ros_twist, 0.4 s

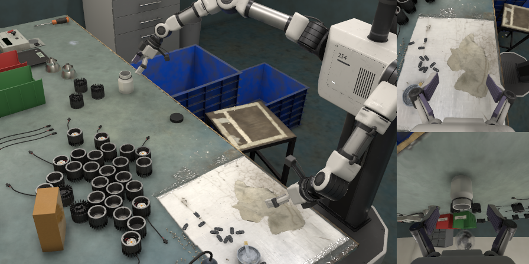R 549 -820 115, 55 -22 -80, 38 93 0, 96. L 618 148 139, 0 -67 -74, -100 0 0, 96. Camera 1404 721 1060, -50 -63 -59, -80 60 4

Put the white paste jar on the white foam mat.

right_twist: {linear: {x: 0.075, y: -0.032, z: -0.127}, angular: {x: -0.09, y: -0.17, z: 0.00}}
right_gripper: {position: 0.096}
left_twist: {linear: {x: 0.001, y: -0.001, z: 0.000}, angular: {x: 0.00, y: 0.00, z: 0.00}}
left_gripper: {position: 0.096}
